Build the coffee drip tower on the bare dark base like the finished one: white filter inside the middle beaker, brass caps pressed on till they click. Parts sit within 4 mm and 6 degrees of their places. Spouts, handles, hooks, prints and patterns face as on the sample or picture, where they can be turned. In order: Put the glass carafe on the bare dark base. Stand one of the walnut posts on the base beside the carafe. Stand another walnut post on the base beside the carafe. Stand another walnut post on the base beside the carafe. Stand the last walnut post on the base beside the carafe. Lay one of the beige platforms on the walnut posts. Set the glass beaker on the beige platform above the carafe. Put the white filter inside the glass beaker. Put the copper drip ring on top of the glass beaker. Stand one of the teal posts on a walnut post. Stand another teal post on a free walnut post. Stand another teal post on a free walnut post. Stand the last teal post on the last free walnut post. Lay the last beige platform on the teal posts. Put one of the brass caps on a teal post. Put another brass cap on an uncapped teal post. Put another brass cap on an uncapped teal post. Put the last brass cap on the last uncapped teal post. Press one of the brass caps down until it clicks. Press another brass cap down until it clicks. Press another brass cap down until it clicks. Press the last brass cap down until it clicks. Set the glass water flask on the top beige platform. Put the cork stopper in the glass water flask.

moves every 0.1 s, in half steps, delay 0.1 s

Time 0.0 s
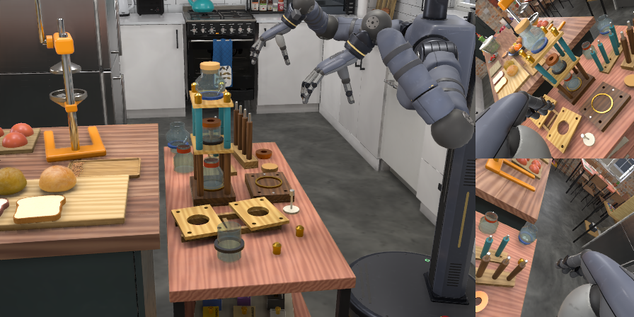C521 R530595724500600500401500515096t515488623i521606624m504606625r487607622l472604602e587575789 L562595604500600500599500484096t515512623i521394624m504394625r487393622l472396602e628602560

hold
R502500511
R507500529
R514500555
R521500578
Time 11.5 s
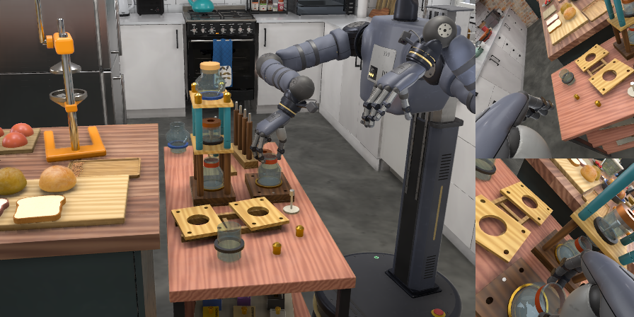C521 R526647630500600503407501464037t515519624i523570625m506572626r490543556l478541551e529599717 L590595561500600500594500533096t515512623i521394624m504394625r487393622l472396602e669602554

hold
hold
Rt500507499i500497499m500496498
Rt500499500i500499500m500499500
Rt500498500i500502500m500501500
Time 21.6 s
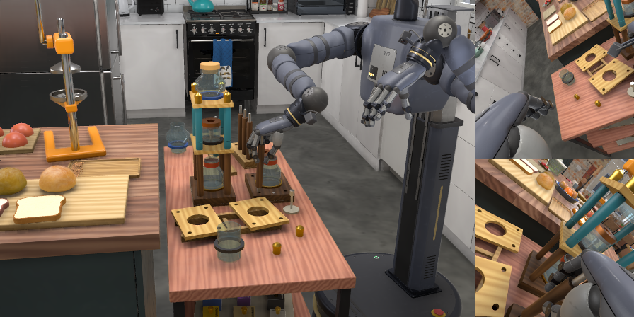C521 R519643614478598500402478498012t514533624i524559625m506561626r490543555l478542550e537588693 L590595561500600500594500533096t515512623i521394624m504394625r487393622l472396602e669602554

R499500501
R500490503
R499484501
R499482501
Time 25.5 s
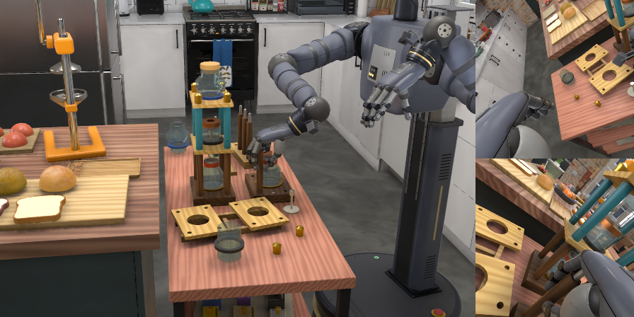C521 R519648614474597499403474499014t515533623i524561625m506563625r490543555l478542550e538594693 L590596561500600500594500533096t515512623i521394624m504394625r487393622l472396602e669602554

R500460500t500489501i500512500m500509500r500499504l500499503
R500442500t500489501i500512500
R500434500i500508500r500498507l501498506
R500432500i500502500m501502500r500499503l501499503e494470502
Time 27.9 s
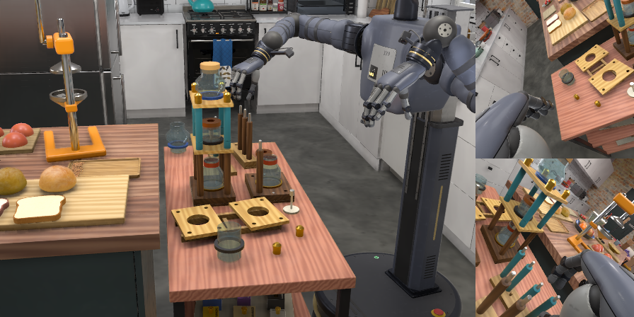C521 R507619699481596482431474432040t515520624i524574625m507574625r490541566l479540560e559575803 L590595561500600500594500533096t515512623i521394624m504394625r487393622l472396602e669602555

R495522512501492501500
R499514501
R500504500500498500500
hold
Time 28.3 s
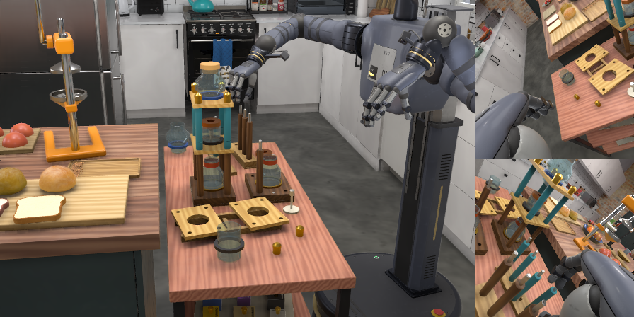C521 R505624706482597481439474425040t515519624i524574625m507574625r490541566l479540560e563576805 L590595561500600500594500533096t515512623i521394624m504394625r487393622l472396602e669602554

hold
hold
hold
R500500497
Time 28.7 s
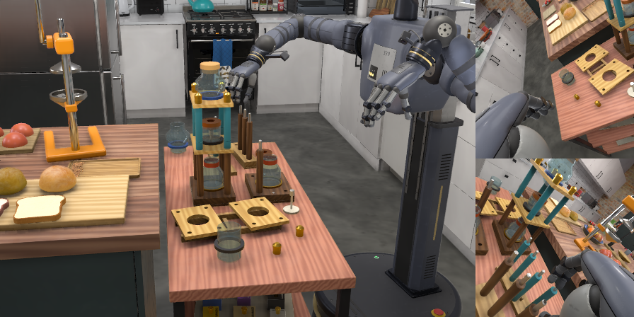C521 R505624706483596480440474425040t515519624i524574625m507574625r490541566l479540560e563576806 L590595561500600500594500533096t515512623i521394624m504394625r487393622l472396602e669602554

R500500497
hold
hold
R501526501t500505500i500495500m500495500
R500552503
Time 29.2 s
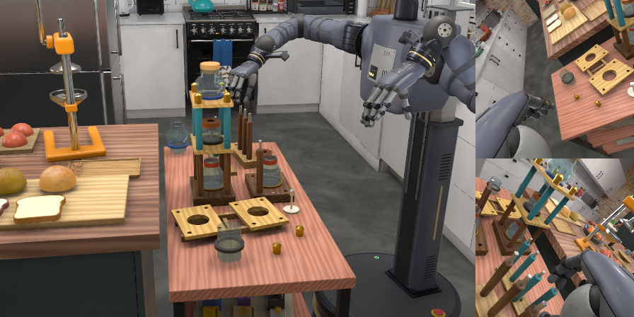C521 R505624706483597480440474425040t515519624i524574625m507574625r490541566l479540560e563576805 L590595561500600500594500533096t515512623i521394624m504394625r487393622l472396602e669602554

R500564503501500499500i500495500m500495500
R500568503t500504500i500495500m500495500
R500568500t500504500i500495500m500495500
R500560500t500504500i500495500m500494500
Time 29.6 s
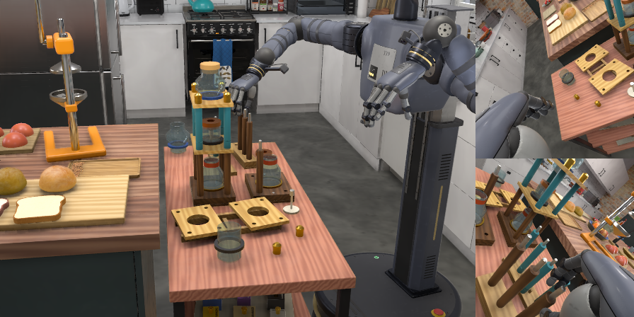C521 R505637706483597481440475424029t515525624i524568625m507568626r490541566l479540560e561579804 L590595561500600500594500533096t515512623i521394624m504394625r487393622l472396602e669602554

R500546500t500504500i500495500m500494500
R500530500t500504500i500495500m500494500
R501514499t500504500i500495500m500494500
Rt500502500i500495500m500499500
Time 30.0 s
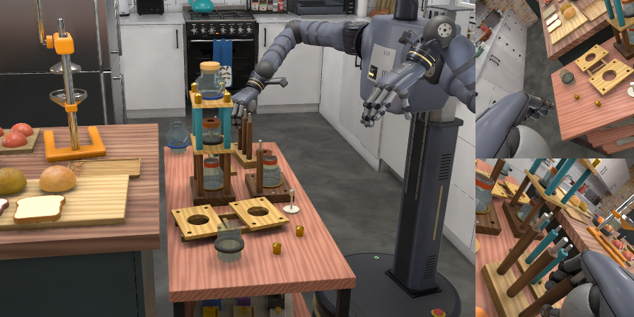C521 R505648706483597481440475424017t515529624i524562625m507561626r490541566l479540560e559582803 L590595561500600500594500533096t515512623i521394624m504394625r487393622l472396602e669602554

R501504501t500499500i500494500
Rt500503499i499499499m500496498
Rt501508498i499498499m499494498r500500499l500500499
R500500503t501513497i498496498m499492497r500500497l500500497
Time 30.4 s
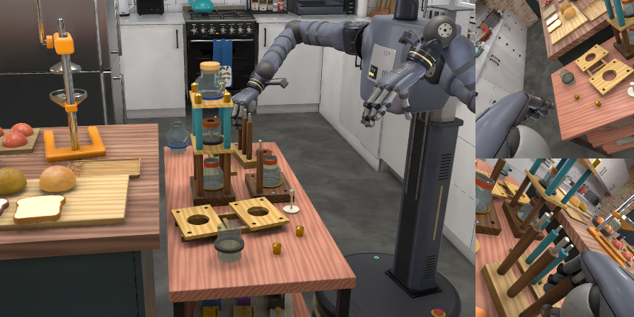C521 R505648706483597481440474424015t515529624i525558626m507560626r490541566l479540560e559582803 L590595561500600500594500533096t515512623i521394624m504394625r487393622l472396602e669602555

R500486503i499494498
R500468500t501512497r500500497l501500497
R501450499r500500497l501501498
R506440500l501501498
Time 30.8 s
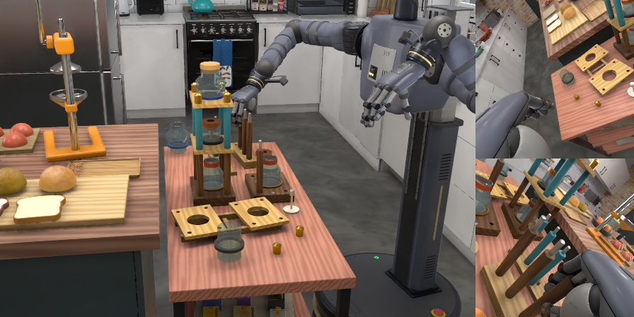C521 R505645706483597481440475424013t515531624i524559626m506559626r490541563l479540557e560581803 L590595561500600500594500533096t515512623i521394624m504394625r487393622l472396602e669602554

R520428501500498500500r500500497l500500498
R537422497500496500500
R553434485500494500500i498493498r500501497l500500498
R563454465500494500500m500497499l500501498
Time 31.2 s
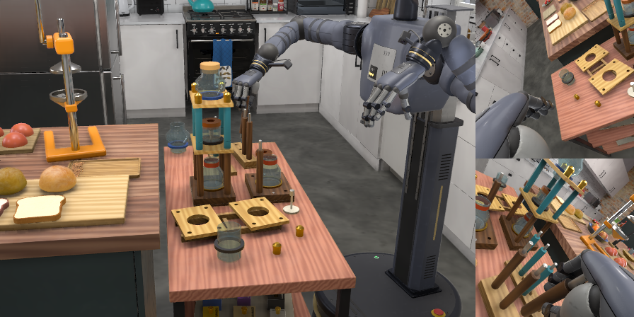C521 R510629706483597481441474424011t515532624i524559626m506556625r490540559l479540554e564578806 L590595561500600500594500533096t515512623i521394624m504394625r487393622l472396602e669602554

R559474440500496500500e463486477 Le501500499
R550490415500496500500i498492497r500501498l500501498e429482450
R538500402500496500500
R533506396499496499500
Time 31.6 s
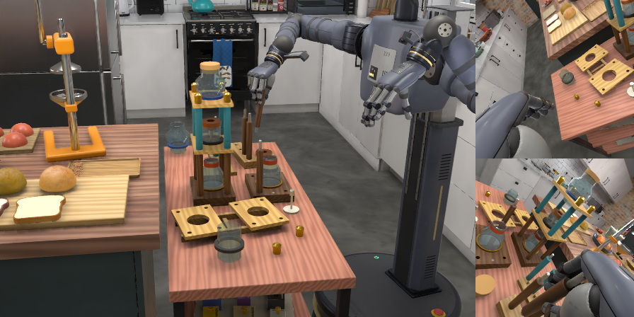C521 R523622693484597480444474421011t515532624i524560626m506556625r490542557l478541552e557575801 L590595561500600500594500533096t515512623i521394624m504394625r487393622l472396602e669601554

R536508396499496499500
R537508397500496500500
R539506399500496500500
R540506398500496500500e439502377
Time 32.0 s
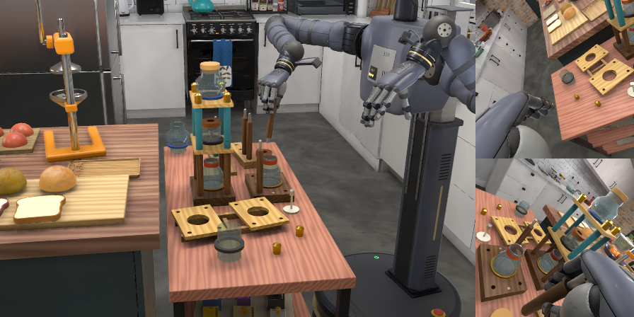C521 R530624670485597480446475420011t515532624i524560626m506556625r490542556l478541551e537575779 L590595561500600500594500533096t515512623i521394624m504394625r487393622l472396602e669601554

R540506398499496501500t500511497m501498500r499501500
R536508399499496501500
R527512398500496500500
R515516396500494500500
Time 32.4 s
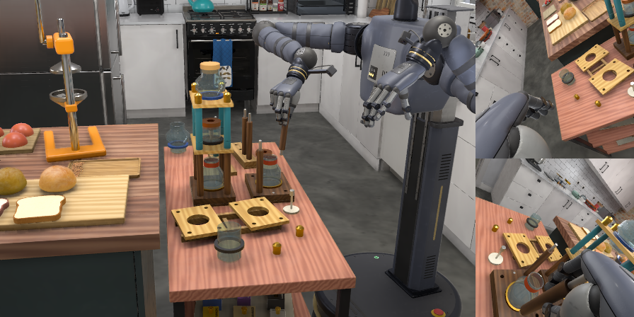C521 R539626647486597479448475418011t514532624i524560626m506556626r490543556l478541551e526577752 L590595561500600500594500533096t515512623i521394624m504394625r487393622l472396602e669601554

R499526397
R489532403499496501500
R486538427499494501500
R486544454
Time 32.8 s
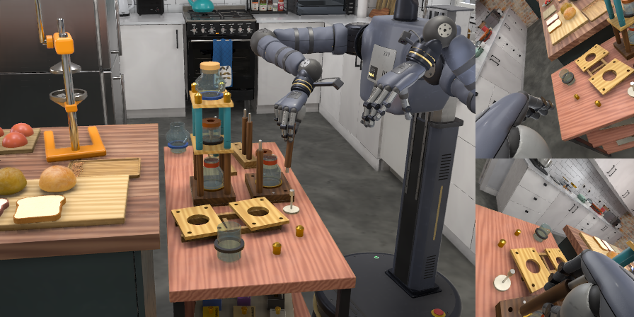C521 R540631624486597479451475416011t514532624i524560626m507556626r490543556l478541551e525581729 L590595561500600500594500533096t515512623i521394624m504394625r487393622l472396602e669601554

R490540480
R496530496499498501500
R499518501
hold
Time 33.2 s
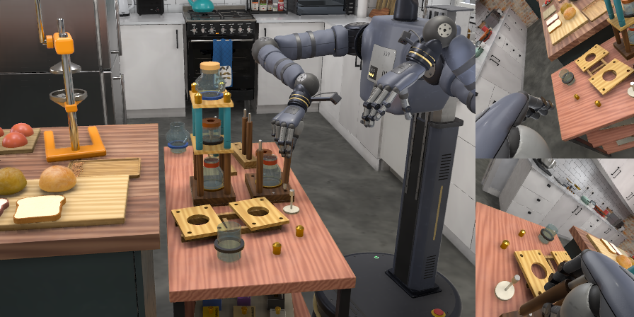C521 R538639618487597478453475416011t514532624i524560626m507556626r490543556l478541551e526587724 L590595561500600500594500533096t515512623i521394624m504394625r487393622l472396602e669601554

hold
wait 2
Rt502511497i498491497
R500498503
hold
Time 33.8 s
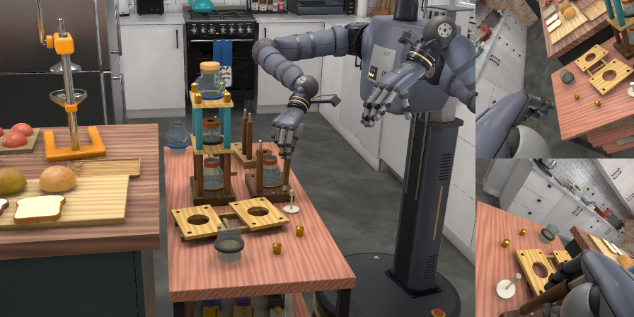C521 R538641618486597478453474415011t514532624i524560626m507556626r490543556l478541551e526587724 L590595561500600500594500533096t515512623i521394624m504394625r487393622l472396602e669601554

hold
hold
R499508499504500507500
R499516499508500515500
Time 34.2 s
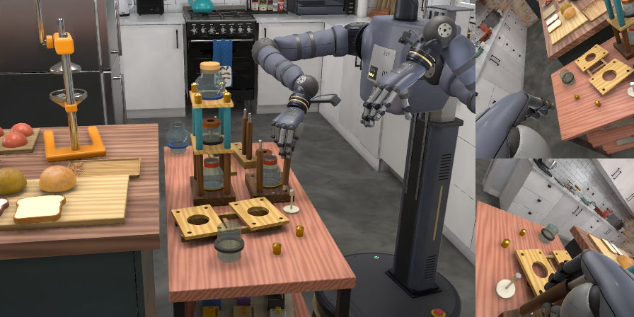C521 R538641618486597478454474415011t515532624i524560626m507556626r490543556l478541551e526587724 L590595561500600500594500533096t515512623i521394624m504394625r487393622l472396602e669601554

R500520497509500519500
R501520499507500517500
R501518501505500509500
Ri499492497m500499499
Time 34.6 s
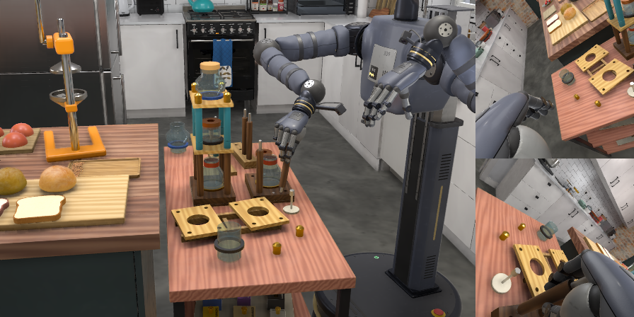C521 R537643618474595483457473414011t515532624i524559626m507556625r490543556l478541551e526587719 L590595561500600500594500533096t515512623i521394624m504394625r487393622l472396602e669601554

R496516501
hold
R496514501
R494506500509502492500
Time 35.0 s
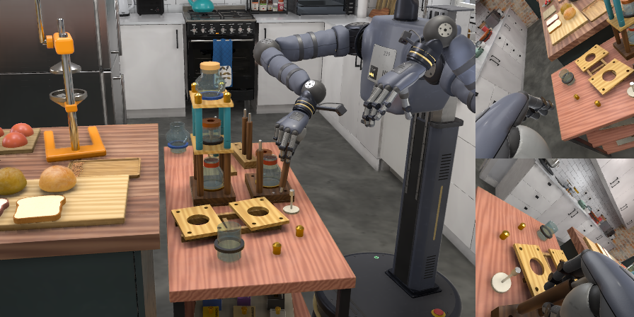C521 R538643618473595483457473414011t515533624i525560625m507556625r490543556l478541551e527587719 L590595561500600500594500533096t515512623i521394624m504394625r487393622l472396602e669602554

R492498499515502481500
R490496498515500478500
R493494498514498480500
R497494500508500488500t501507498i498493498m500499500
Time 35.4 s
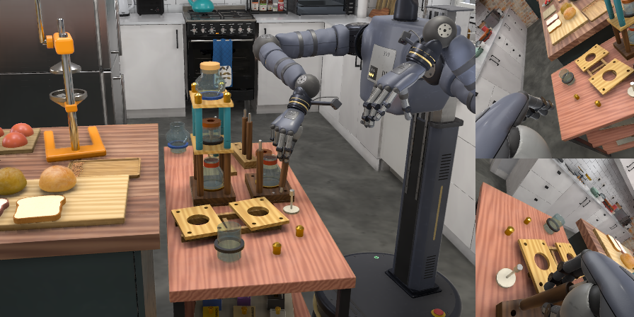C521 R536642618483598492454485412011t515532624i525559625m507556625r490543556l478541551e526583718 L590596561500600500594500533096t515512623i521394624m504394625r487393622l472396602e669602554

R499494501503500497500
hold
R500500500t502508498
hold
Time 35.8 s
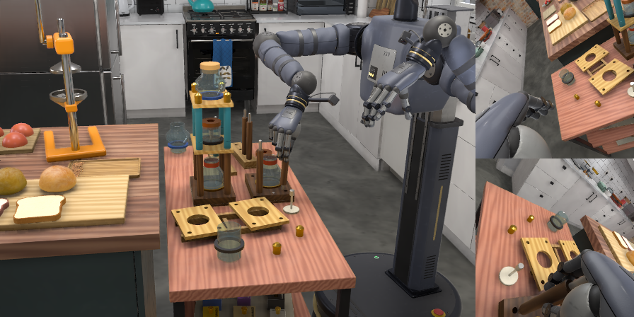C521 R536642618488599496454491412012t514532624i525559625m506556625r490543556l478541551e526581717 L590595561500600500594500533096t515512623i521394624m504394625r487393622l472396602e669601554

hold
R503502500497500497500
R504504502496500496500
R504506502496500496500
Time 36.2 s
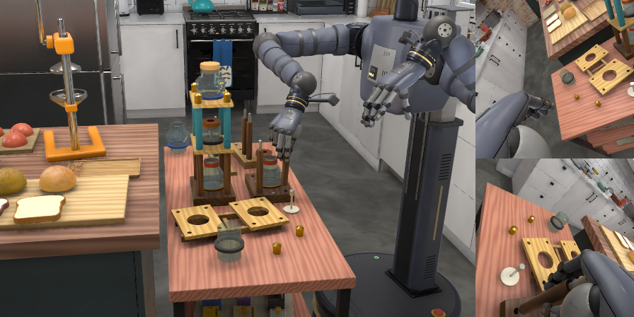C521 R537642618490599494454490412012t515532624i525560625m506556625r490543556l478541551e526581718 L590595561500600500594500533096t515512623i521394624m504394625r487393622l472396602e669601554

R504508502
R503510500
R500512500t502510497i498492497
R500514500t502511497i498491497
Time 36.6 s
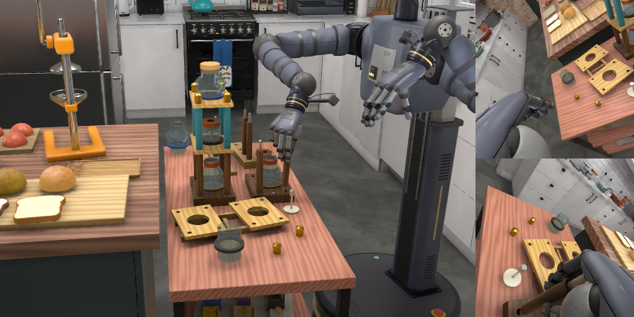C521 R537642618491599493454489412011t515532624i525559625m506556625r490543556l478541551e526583719 L590595561500600500594500533096t515512623i521394624m504394625r487393622l472396602e669601554

Rm500499500
Rt502511497
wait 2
R499504501
R499496501
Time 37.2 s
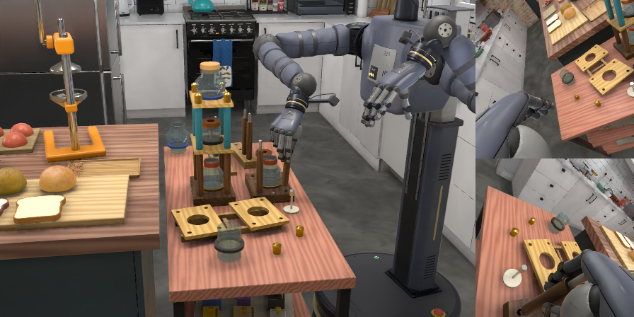C521 R537643618491599493454489412011t515532624i525559625m506556625r490543556l478541551e526583718 L590595561500600500594500533096t515512623i521394624m504394625r487393622l472396602e669602554

R499488501
R499484501t502509497
R500488500t502507498i498493498m500499500
hold
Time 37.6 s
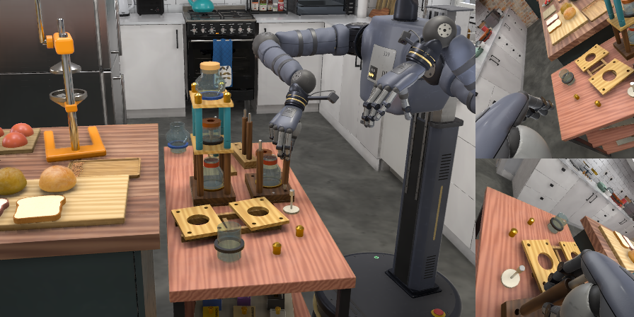C521 R537640618491599493454490412011t515532624i525559625m506557626r490543556l478541551e526581719 L590595561500600500594500533096t515512623i521394624m504394625r487393622l472396602e669601554

Rt502508498
hold
hold
R499502501499500496500
R499506501498500494500
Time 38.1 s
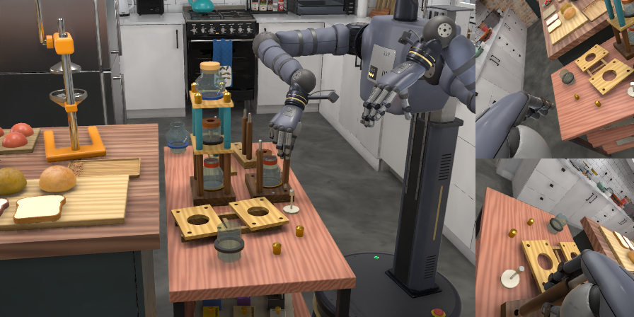C521 R537640618491599493454490412012t515532624i524560626m506557626r490543556l478541551e526581719 L590595561500600500594500533096t515512623i521394624m504394625r487393622l472396602e669601554

R499510501496500496500
R499510501
R499510501
R500508500
